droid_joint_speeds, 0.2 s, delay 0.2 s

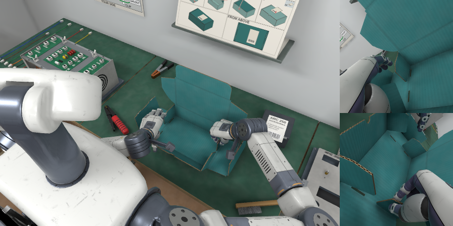R joints 55 46 -68 100 83 -54 -47, 527 -121 54, 20 -1 -98, 4 100 0, 0, tips 15 42 124, 17 54 125, 6 45 63, -10 43 56, -22 42 51. L joints 17 21 -59 130 -32 -107 67, 431 97 78, 32 11 -94, -89 -31 -34, 96, tips 15 29 113, 21 -119 116, 4 -120 117, -13 -120 113, -28 -113 96. Torso joints 696. Base. Camera -25 -306 913, 51 39 -77, 55 -83 -5

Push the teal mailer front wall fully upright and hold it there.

[0.00, 0.00, 0.00, 0.00, 0.00, 0.00, 0.00, 1.00, 0.000, 0.000, 0.000, 0.000, 0.000, 0.000, 0.000, 0.000, 0.000, 0.000, 0.000, 0.000, 0.000, 0.000, 0.000, 0.13, -0.09, 0.28, -0.24, 0.40, 0.10, -0.12, 0.01, 0.000, -0.007, 0.004, 0.000, 0.017, 0.007, 0.000, 0.008, 0.003, 0.000, 0.024, 0.019, 0.003, 0.024, 0.023, 0.000, 0.000, 0.000, 0.00]
